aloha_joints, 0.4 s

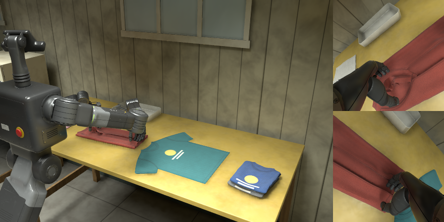R joints 66 27 -77 72 62 -76 40, 527 -141 35, -44 -4 -90, 89 8 -44, 44, tips 15 17 124, 21 77 125, 4 76 125, -12 77 121, -27 79 109. L joints 46 27 -52 90 32 -86 50, 515 147 46, -23 -2 -97, -97 -9 23, 77, tips 15 -1 125, 21 -93 126, 4 -92 126, -12 -93 122, -27 -92 108. Torso joints 337. Base. Camera -756 -1165 905, 78 48 -39, 52 -85 -2
[0.801, 0.476, -0.902, 1.576, 0.560, -1.493, 0.871, 0.80, 0.015, -0.001, 0.125, 0.021, -0.093, 0.126, 0.004, -0.092, 0.126, -0.012, -0.093, 0.122, -0.027, -0.092, 0.108, 1.151, 0.464, -1.349, 1.255, 1.076, -1.320, 0.700, 0.46, 0.015, 0.017, 0.124, 0.021, 0.077, 0.125, 0.004, 0.076, 0.125, -0.012, 0.077, 0.121, -0.027, 0.079, 0.109, 0.337, 0.000, 0.000, 0.000]

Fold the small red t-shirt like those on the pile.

[0.776, 0.494, -0.913, 1.632, 0.492, -1.468, 0.908, 0.80, 0.015, -0.001, 0.125, 0.022, -0.093, 0.125, 0.004, -0.093, 0.125, -0.012, -0.093, 0.122, -0.028, -0.094, 0.107, 1.155, 0.470, -1.348, 1.273, 1.050, -1.304, 0.716, 0.46, 0.015, 0.017, 0.124, 0.021, 0.077, 0.125, 0.004, 0.077, 0.125, -0.012, 0.077, 0.121, -0.027, 0.078, 0.109, 0.337, 0.000, 0.000, 0.000]
